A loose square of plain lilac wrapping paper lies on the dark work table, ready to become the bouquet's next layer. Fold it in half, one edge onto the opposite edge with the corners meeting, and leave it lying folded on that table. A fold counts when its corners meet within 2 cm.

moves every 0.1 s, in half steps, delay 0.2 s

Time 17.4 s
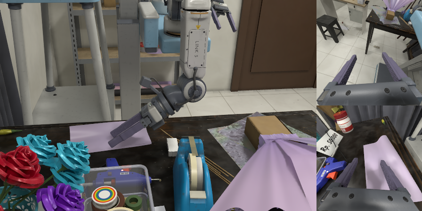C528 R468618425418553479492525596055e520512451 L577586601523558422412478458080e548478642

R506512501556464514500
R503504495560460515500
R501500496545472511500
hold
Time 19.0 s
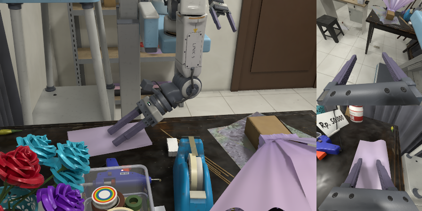C528 R468620429420553471464497593044e518513450 L577586601523558422412478458080e548478642

R499506504499502498497
R500506502500502498490
hold
R500506500500500498509
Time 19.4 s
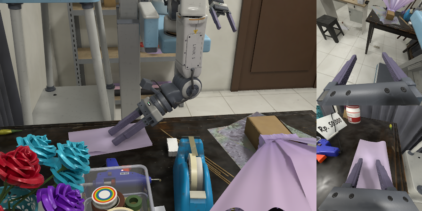C528 R468620430420552471467500594034e518514450 L577586601523558422412478458080e548478642

hold
hold
hold
hold
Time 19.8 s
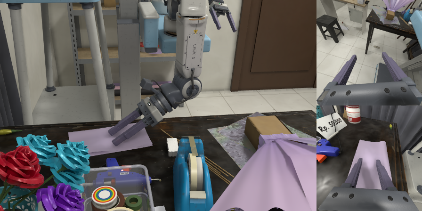C528 R468620429420552471466500594043e519514450 L577587601523558422412478458080e548478642

R501472506501500494500
R504438509503502486500
R506410516508502475500
R511406523513502464500
R513408530515500456500
R515410532515500454500
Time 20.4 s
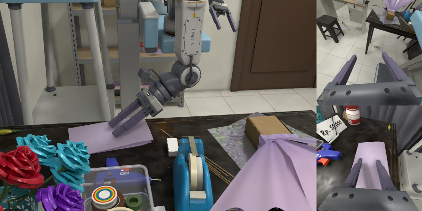C528 R468612431423558473467500594043e517502456 L577586601523558422412478458080e548478642

R515416530515500456500
R516422527514500460500
R514438518510500467500
R510464509
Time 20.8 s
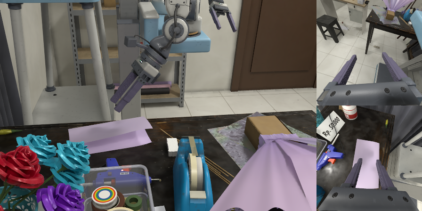C528 R471595437443580481467500595043e512476483 L577586601523558422412478458080e548478642

hold
hold
hold
hold
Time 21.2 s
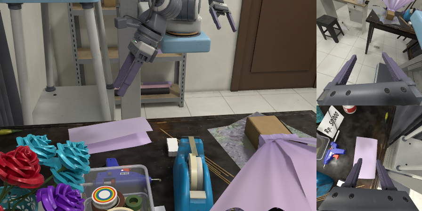C528 R473588438453586483467501594043e511473489 L577586601523558422412478458080e548478642

hold
hold
R474522498498510516460
R448544494496520534460
R429562487492526550460
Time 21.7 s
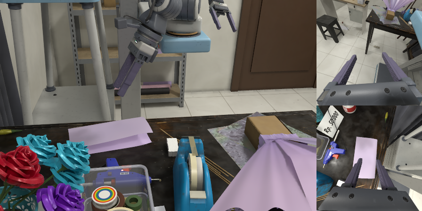C528 R472588438452586483467500595043e511473488 L577586601523558422412478458080e548478642

R422564483491528555500
R422566483490530557500
R421568485490530557481
R434572490492526550500
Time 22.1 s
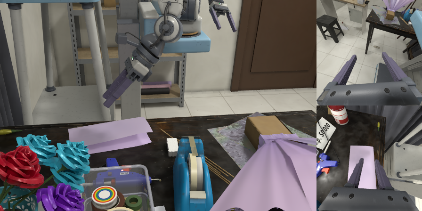C528 R460599436429569490483497599004e510489467 L577586601523558422412478459080e548478642

R448574494494520540500
R470572497496512524500
R485564501497506512500
R496550501499502504500
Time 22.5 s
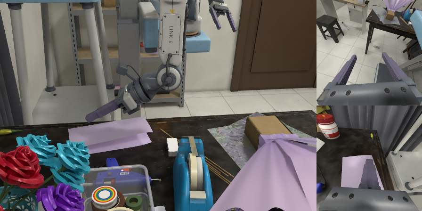C528 R449611434412547499499499600000e508513451 L577586601523558422412478458080e548478642

R498536500
R500520500
R500506500
R502476500
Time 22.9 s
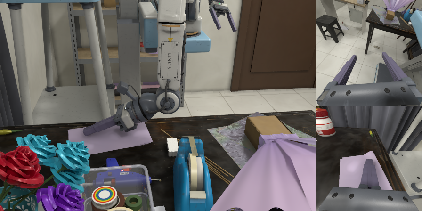C528 R448619434410544501501500600000e508520449 L577586601523558422412478458080e548478642

R506444501
R529432509
R557446518
R582472526
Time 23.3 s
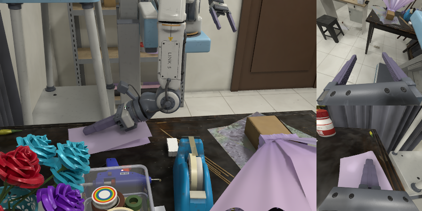C528 R449615434410544501501500600000e509514451 L577587601523558422412478458080e548478642

R596488529
R599496532
R600500530
R588514527
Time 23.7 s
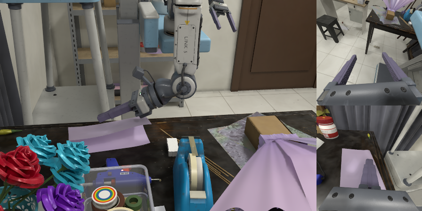C528 R463610439410544500500500600000e521509452 L577586601523558422412478458080e548478642

R572532524
R547546518
R523552508
R508546502
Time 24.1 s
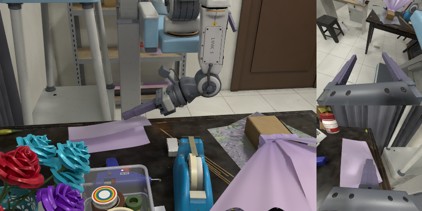C528 R476611444410544500500500600000e532511452 L577586601523558422412478458080e548478642

R500536500
R500520500
hold
R500492500
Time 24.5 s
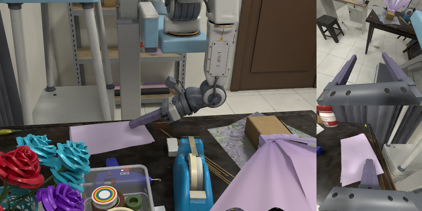C528 R479619445410544501501500600000e535519450 L577586601523558422412478458080e548478642

R500476500
R500448500
R500424500
R500434500
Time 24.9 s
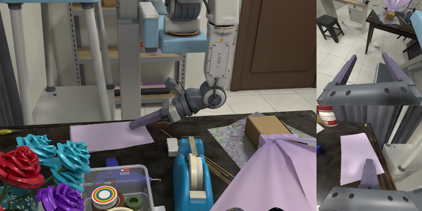C528 R479618445410544501501500600000e535516451 L577587601523558422412478458080e548478642

R498460500
hold
hold
hold
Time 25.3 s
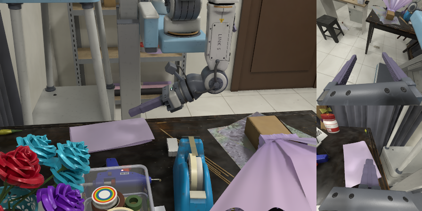C528 R479608445410544501501500600000e534508455 L577586601523558422412478458080e548478642

hold
hold
hold
hold
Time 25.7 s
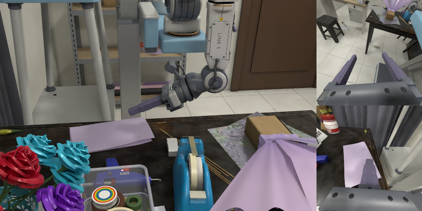C528 R479608445410544501501500600000e534508455 L577586601523558422412478458080e548478642

hold
R506470516500500500540
R513442530500500500540
R519418542500500500540
R520414544500500500529
R520414544
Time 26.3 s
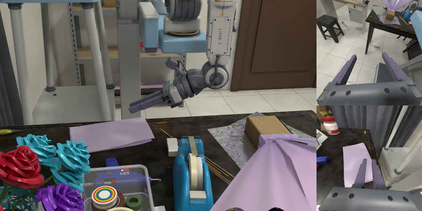C528 R480602448410544500501500600040e535500459 L577586601523558422412478458080e548478642

R519418542
R511444530
hold
hold
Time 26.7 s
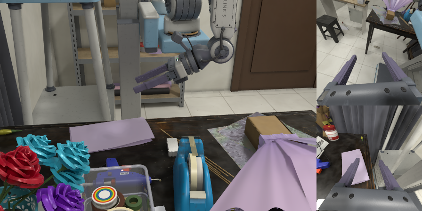C528 R483589454410544500500500600060e536489469 L577586601523558422412478458080e548478642

R500498500
hold
R495502497500500500460
R469516484500500500460
R438532468500500500460
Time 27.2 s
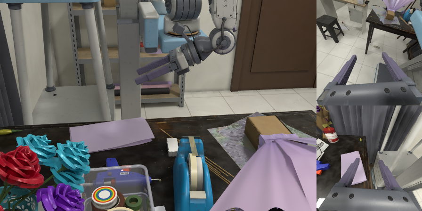C528 R484586456410544500501500600060e536486472 L577586601523558422412478458080e548478642

R415544459500500500479
R408548455
R406550455
R406550455
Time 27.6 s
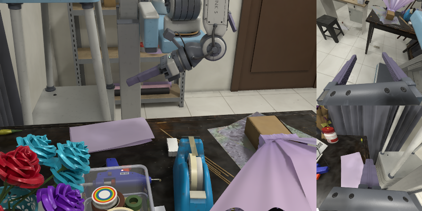C528 R474591451410544501501500600000e527492464 L577586601523558422412478459080e548478642

R404550454
R406548455
R413552460
R426554468
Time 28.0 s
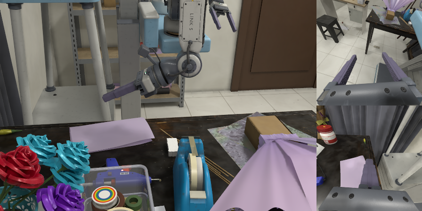C528 R457600443410544501501500600000e514501457 L577586601523558422412478458080e548478642

R446556479
R465552490
R481542502
R491532510
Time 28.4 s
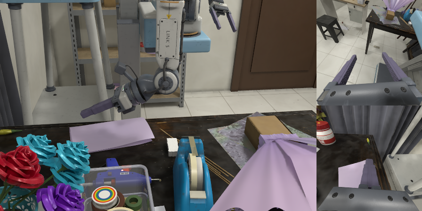C528 R446608437410544501501500600000e506509454 L577586601523558422412478459080e548478642

R494526515
R496524517
R496522517
R496520516
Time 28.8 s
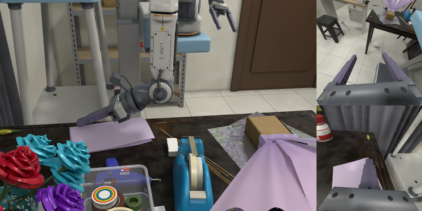C528 R443615439410544501501500600000e503515451 L577586601523558422412478458080e548478642

R497518512
R498514508
hold
R500502502
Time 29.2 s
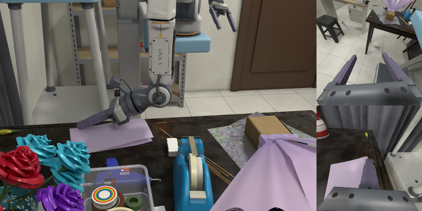C528 R443618441410544500500500600000e502518451 L577586601523558422412478458080e548478642

R500486500
R502468499
R510440500
R518424500
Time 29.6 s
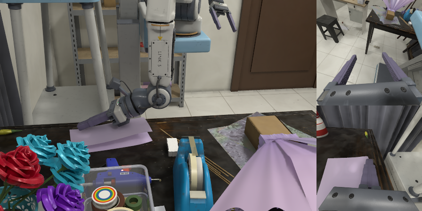C528 R443619441410544500500500600000e502518451 L577586601523558422412478458080e548478642

R516438500
hold
hold
R500498500
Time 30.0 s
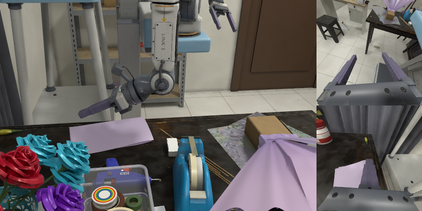C528 R445608441410544500500500600000e504508455 L577586601523558422412478458080e548478642

hold
hold
hold
R523478506498500489540
R547458511499500477540
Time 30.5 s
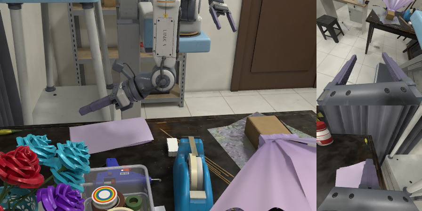C528 R445607441410544500500500600000e505507455 L577586601523558422412478458080e548478642

R564438516499500469540
R568436516500500465523
R570436517500500465500
R570436517498500465500
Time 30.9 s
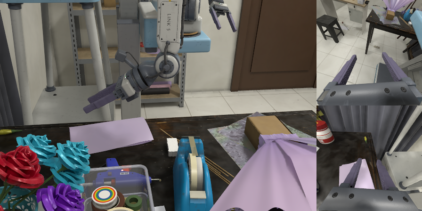C528 R451601443415553500500500600046e508496461 L577586601523558422412478458080e548478642

R570436517498502465500
R566440516500502467500
R547458511500500475500
R525480506
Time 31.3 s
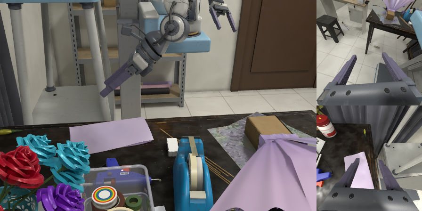C528 R465588447430571500501500600060e514476482 L577587601523558422412478458080e548478642

hold
hold
hold
hold
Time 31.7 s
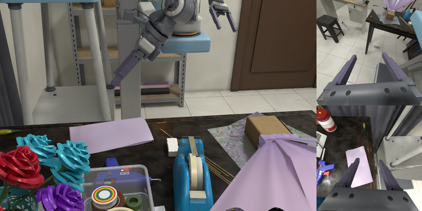C528 R470584448436577500500500600060e515474487 L577586601523558422412478458080e548478642

hold
hold
hold
hold
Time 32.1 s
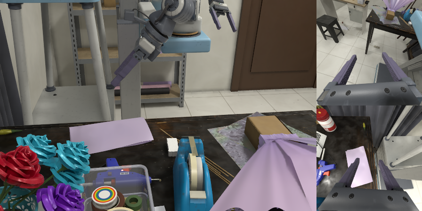C528 R469584448436577500500500600060e515474487 L577586601523558422412478458080e548478642

hold
hold
hold
hold
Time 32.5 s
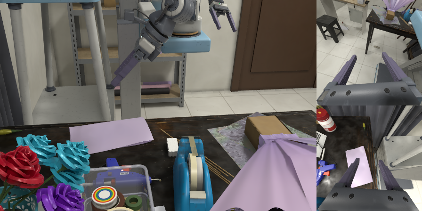C528 R469584448436577500500500600060e515474487 L577586601523558422412478458080e548478642

done
